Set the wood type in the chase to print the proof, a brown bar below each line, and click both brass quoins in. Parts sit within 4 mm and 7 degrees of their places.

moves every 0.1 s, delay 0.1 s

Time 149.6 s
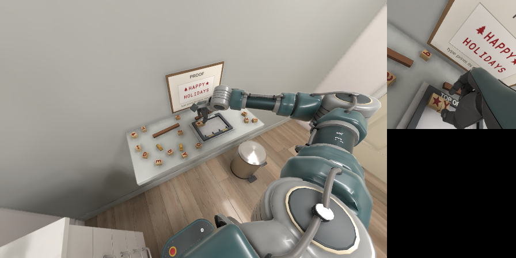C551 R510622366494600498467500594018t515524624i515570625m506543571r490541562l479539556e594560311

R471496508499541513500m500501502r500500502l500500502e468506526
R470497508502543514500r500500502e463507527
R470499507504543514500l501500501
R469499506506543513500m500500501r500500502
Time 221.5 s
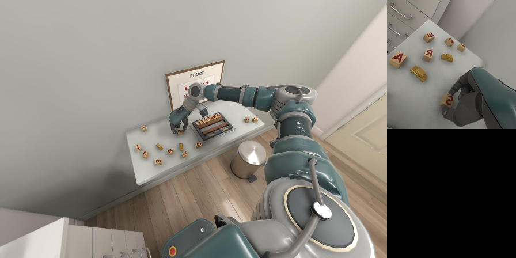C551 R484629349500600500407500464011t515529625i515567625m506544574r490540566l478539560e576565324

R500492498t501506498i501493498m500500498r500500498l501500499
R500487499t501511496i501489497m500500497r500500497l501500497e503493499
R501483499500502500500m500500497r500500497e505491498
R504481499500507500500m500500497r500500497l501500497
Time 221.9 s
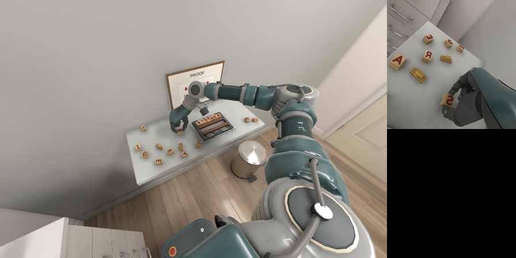C551 R484625349500600500407500464010t515530624i515566625m506544572r490540564l479539558e577562323

R509482499500514500500m500500497r500500497
R517487500501526500500m500500497r500500497l500500498
R525493500501537500500m500500497r500500497l500500498
R529496501500543500500
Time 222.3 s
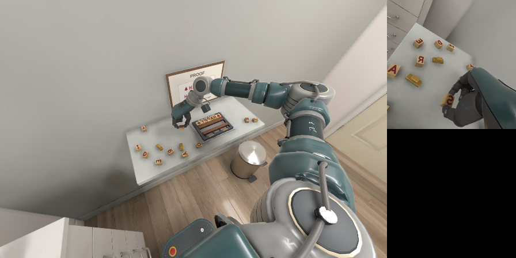C551 R490619350500600500400500492009t515531624i515566625m506544568r490540560l479539555e588559316

R529498501500544501500m500500497r500501497l500501498
R528500501500545501500
R528501501500545500500m500500497l500501498
R527501502500542500500
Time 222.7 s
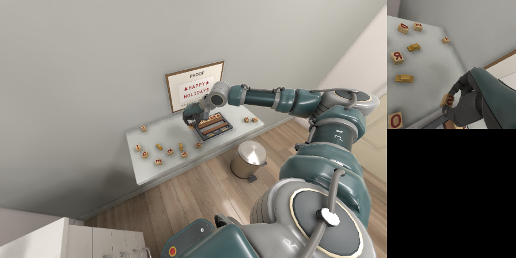C551 R502619351499600500415500553009t515531624i515566625m506544565r490541557l479540552e599558306

R524502502501538500500m500501498r499501499l500501499
R518504501501528500500
R510504500500518500500
R505503500t500509498r500502499
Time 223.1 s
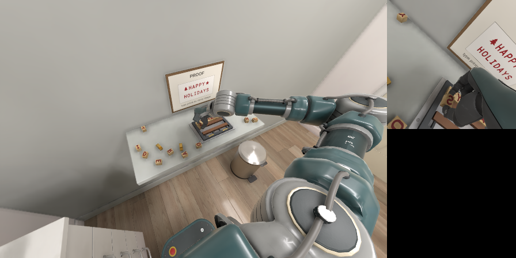C551 R511620352499600500450499586010t515531624i515566625m506545563r490542556l478541551e602559303

hold
hold
hold
R499500498
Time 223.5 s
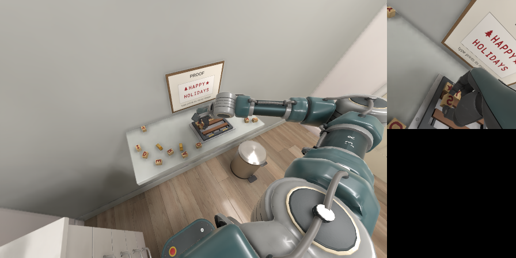C551 R512621352500600500453500588010t515530624i515566625m506545562r490543556l478542551e602559303

R499500497
R500502496
R500503497
R500505498
R499506499
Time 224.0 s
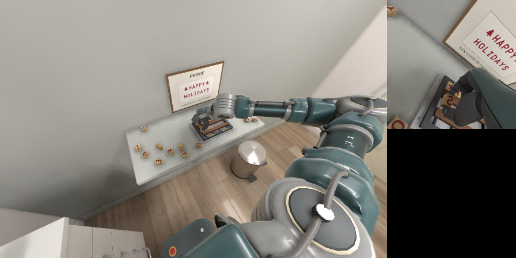C551 R512622351499600500453500588010t515530624i515566625m506545562r490543556l478542551e602559303

R500506499
R500505499
R499504499
R498503498
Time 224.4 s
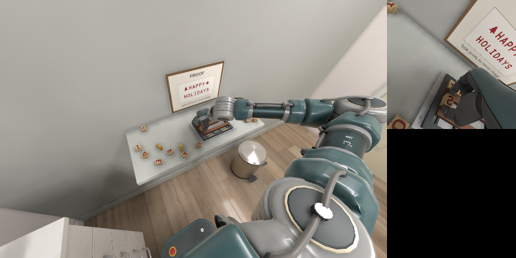C551 R512625351500600500453500588010t515530624i515566625m506545562r490543556l478542551e601559304

R498502498
R499502498
hold
R499501499
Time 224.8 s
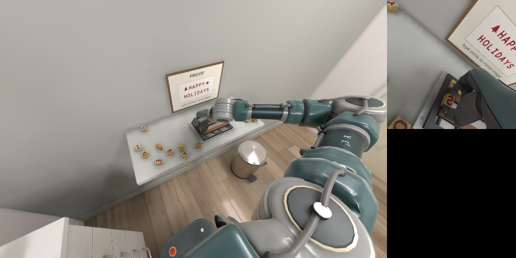C551 R512626351500600500453500588010t515530624i515566625m506545562r490543556l478542551e601560304

hold
R499499499
hold
hold
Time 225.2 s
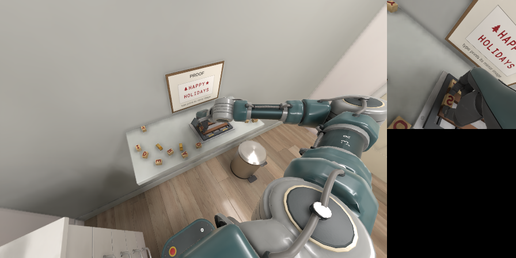C551 R512626351500600500453500588010t514530624i515566625m506545562r490543556l478542551e601560304

hold
R500500498
hold
hold
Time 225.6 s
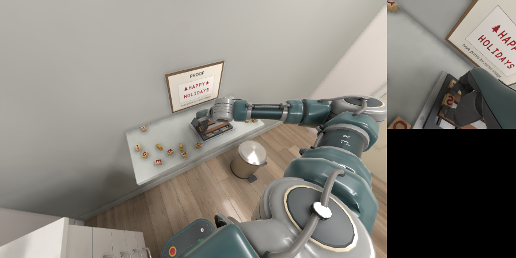C551 R512626351500600500453500588010t514530624i515566625m506545562r490543556l478542551e601560304

Rt500504499i501495499
Rt500499500i501500500
Ri500501500
Rt500498500i500502500
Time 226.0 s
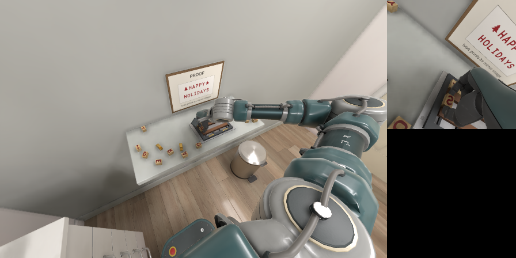C551 R512626351500600500453500588012t514529624i515567625m506545562r490543556l478542551e601560304

Rt500498500
Rt500498500i500502500
Rt500498500
hold
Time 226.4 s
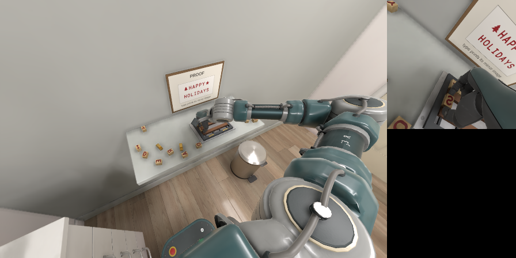C551 R512626351500600500453500588014t514528624i515569625m506545562r490543556l478542551e601560304

R500498499t500498500
R500496499
R499493499t501498500m500499502r500499501l500499501
R499491498i500499500m500499506r500499502l500499504
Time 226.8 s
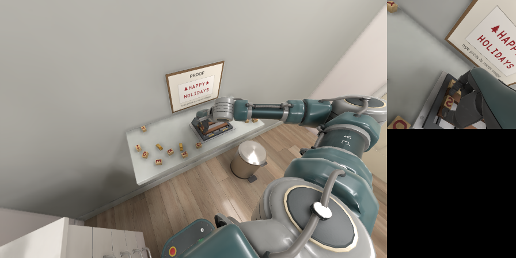C551 R512625351500600500453500588016t514526624i515570625m506545563r490543556l478541551e601559304

R495490498501498499500m500498507r500498506l500499503
R489490499501494499500t500499500m500499507r500499504l501499506
R475491500502486497500m500500505r500499506l501499504
R461492500503477496500i500501500r500499505l501499504
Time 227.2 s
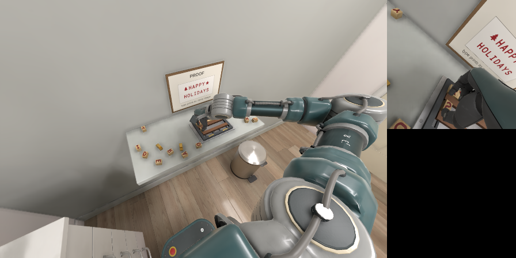C551 R507621352502600502444500583016t515525624i515569625m507543571r490541562l478540557e599559307

R448494500504469495500m500500502r500499503
R442495500505464495500m500501502r500500502
R439496500507462495500e460498531
R440496499508462496500i500499500
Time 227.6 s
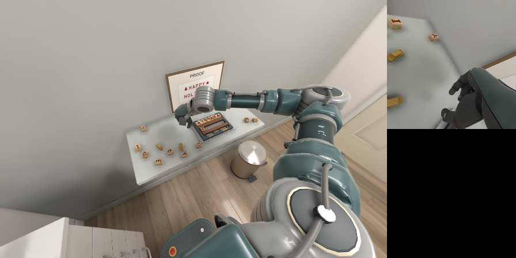C551 R484619352506599511411500546017t515524624i515570625m507544574r490540566l479539559e583560320

R440498499508462497500
R440500499508462499500
R441502500508462500500
R443503500508463501500
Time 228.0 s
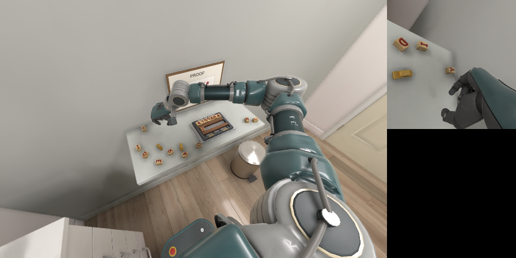C551 R459619353499597524400501493017t515524624i515569625m507544574r490540566l479539559e563561330

R449504500507466502500
R456505499506471503500
R468507499505478502500
R480509499504486502500e480509501
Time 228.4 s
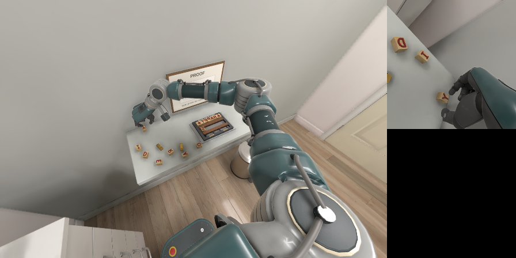C551 R440621353485595528412500453017t515524624i515569625m507544574r490540566l479539559e545566333

R490507500502493501500
R497504499
hold
hold
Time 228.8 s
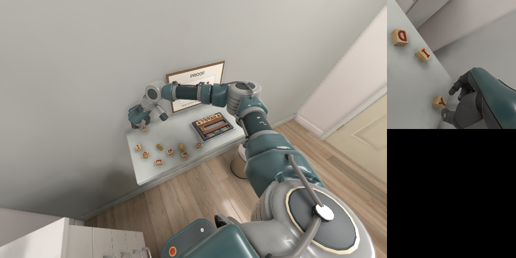C551 R437624353482594529415500447017t515524624i515569625m507544574r490540566l479539559e542567333

Ri500501500
R499501500
R499504502501501501500t500504499i500496499m500500499r500500499
R499507501t500501500i499499500m499500500r500500501
R500509499500500500500i500499501
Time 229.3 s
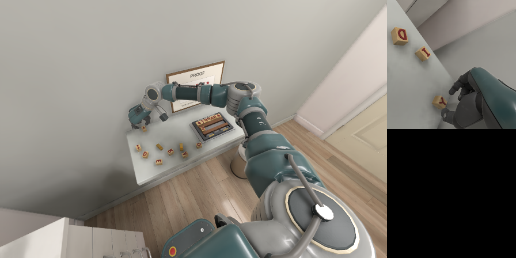C551 R437625354482594530415500448015t515526624i515568625m507544574r490540565l479539559e542568333

R500509499t500502500i500498500r500500499
R500508499t500500501i500499500r500500499
R500505499t500501500i500497499
Rt501505499i501493499m501500499r500500499l500500499
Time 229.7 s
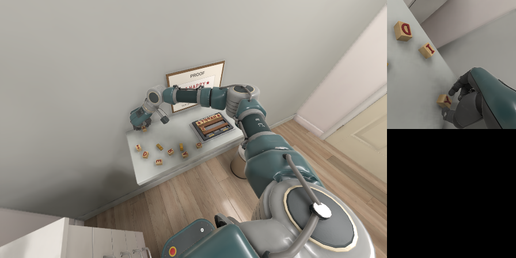C551 R437629354482594529415500448014t515526624i515568625m506544574r490540565l479539559e542570332

Rt500501500i500499500m501500500r500500501l500500501
Rt500504499i500497499m500500499r500500499l500500499
Rt500499500i499501500m500500501r500500501l500500501
R499500498t500502501i500498501
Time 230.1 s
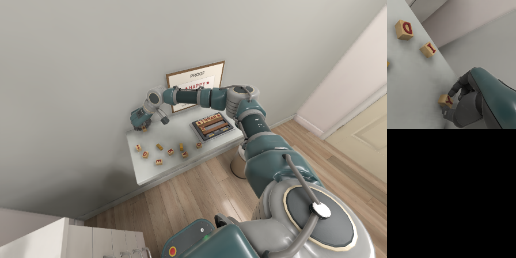C551 R437629354482594529415500448009t515530623i516564624m506544573r490540565l478539559e542570332

R499501498
R499501498t500503501i500497501
Rt500505500i500495500
R499498499t500502500i500497500
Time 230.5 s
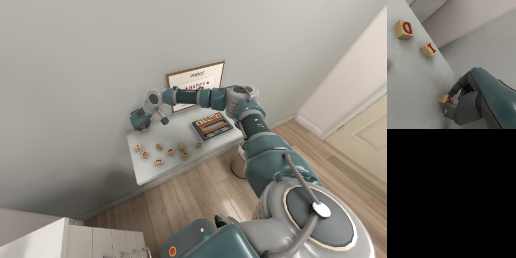C551 R436629354482594529415500448007t515531625i515562626m507544574r490540566l478539560e542570332

R499495499t501505498i501494498m500500499r500500499l501500499
R499491499t501510497i502490497m500500497r500500497l501500497
R500487498t501513496i502488496
R502483498500502500500m500500497r500500497l501500497
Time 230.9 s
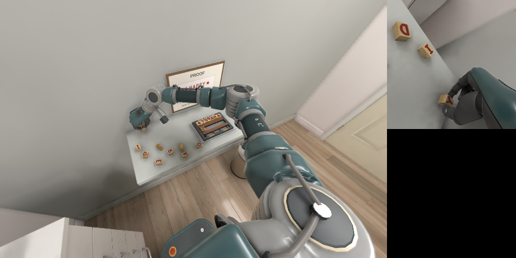C551 R436626354482594529415500448005t515532624i516561626m507544572r490540564l479539557e542569333

R506480497500507500500t501513496i501488496m500500497r500500497l501500497
R513480495500514499500m500500497r500500497
R522487493500524499500i502488496m500500497r500500497l500500498
R527493491501530500500m500500497r500500497l500500498
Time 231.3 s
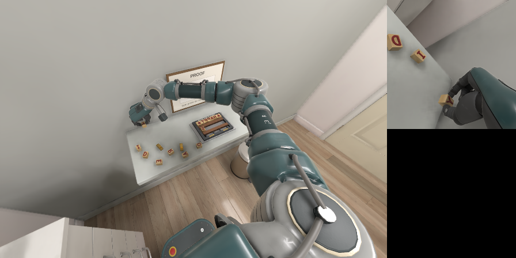C551 R442619353489594532406501466005t515532624i515561626m507544568r490540560l479539554e549563333

R530496489501534500500
R531497489500535500500m500500497r500501498l500501498
R532497490500537501500
R537497490500543501500m500500497
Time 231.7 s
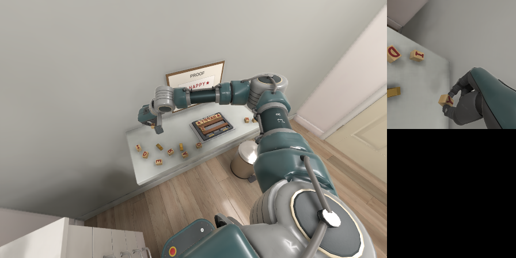C551 R456618349506594534401501515005t515532624i516561626m507544565r491541558l479540552e559561331

R541497489501548501500m500501498r499501499l500501499
R544499488501550500500
R545500489500551500500
R545502489500551499500r500501499l500501500e494506502
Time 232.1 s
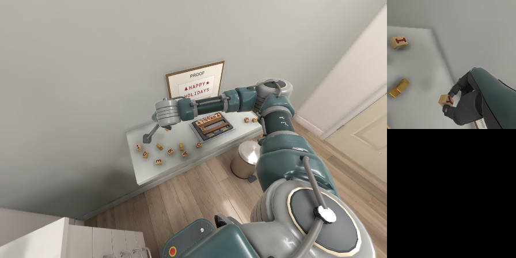C551 R475617345525594522435499576006t515532624i516561626m507545563r490541557l478541551e561564330

R544503489500549499500e492507501
R539504490500543499500e495504501
R532505491500535499500e496498501
R522506494500524498500e496492502
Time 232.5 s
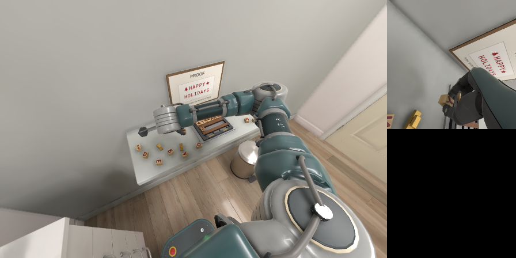C551 R492619341533594504491499600006t515532624i516561626m507545563r490542556l478542551e560566330

R513507496499515499500e498489502
R506512497499507499500e497489502
R502516499e496494501
R500518499e494496501
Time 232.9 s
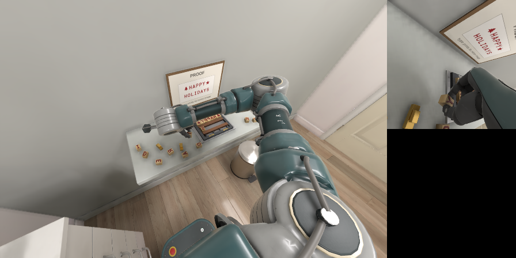C551 R496624340534594499505500600006t515532624i516561626m507545563r490542556l478542551e558562331

R499516499e496499501
R499511499e497503500
R499505499e500502500
hold
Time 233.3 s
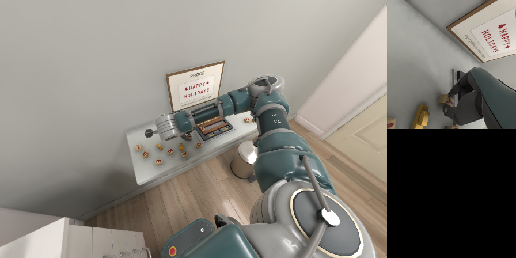C551 R496629340534594498505500600006t515532624i516561626m507545563r490542556l478542551e557562331

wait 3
Rt501506498i501494498
Rt500499500i500499500
Ri500501500
Rt500499500i500502500
Rt500499500i500502500
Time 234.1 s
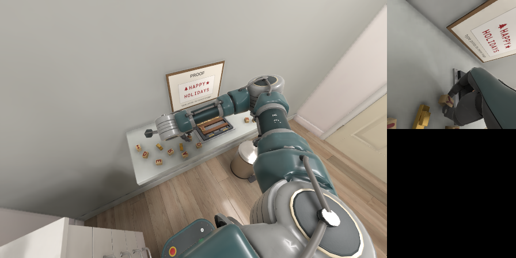C551 R496629340534594498505500600008t515531624i516563626m507545563r490542556l478542551e557562331

Rt500497500i499502500
Rt500497500i499503500
Rm500498503r500500503l501498502
Rm500499504r500499504l501497503
